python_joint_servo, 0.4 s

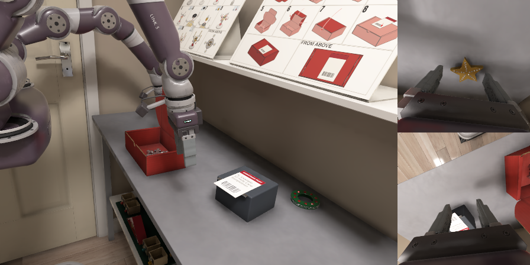R joints 10 21 21 110 -1 20 0, 436 -258 140, 15 -3 -99, 17 99 -1, 58. L joints 10 61 11 64 8 30 -22, 622 275 44, 25 -3 -97, 9 100 -1, 94. Torso joints 665. Base. Camera 138 -812 454, 48 80 -37, 87 -49 7
right.servo_j([0.180, 0.360, 0.362, 1.921, -0.014, 0.347, 0.005])
right.gripper.move(0.058)
left.servo_j([0.181, 1.059, 0.199, 1.117, 0.147, 0.525, -0.384])
left.gripper.move(0.094)
torso.move(0.665)
base.move(0.000, 0.000, 0.000)

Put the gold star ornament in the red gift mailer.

right.servo_j([0.179, 0.350, 0.358, 1.918, -0.013, 0.366, 0.004])
right.gripper.move(0.052)
left.servo_j([0.173, 1.157, 0.159, 1.011, 0.121, 0.572, -0.361])
left.gripper.move(0.093)
torso.move(0.659)
